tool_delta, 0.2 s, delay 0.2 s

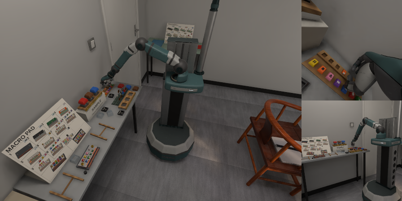R -433 900 1250, -4 100 3, -97 -5 23, 6, tips 18 32 107, 18 63 108, 6 43 74. Base. Camera 1691, 0 65 76, 100 -1 0

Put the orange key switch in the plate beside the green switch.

R498503514499500500500t500500500i500500500m500500500 B500500500
